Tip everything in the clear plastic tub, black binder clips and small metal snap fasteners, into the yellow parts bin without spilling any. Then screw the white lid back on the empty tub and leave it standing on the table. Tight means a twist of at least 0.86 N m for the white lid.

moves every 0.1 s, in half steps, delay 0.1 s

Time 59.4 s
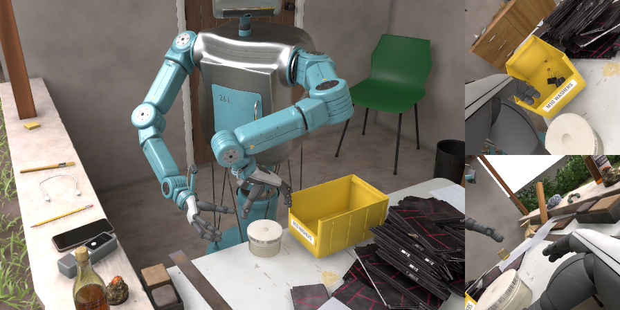C527 R491689512593517469469500405096t515488623i521606624m505606625e426653608 L518670499499600500410499457096t515518620i521388621m503388622e557601513

done
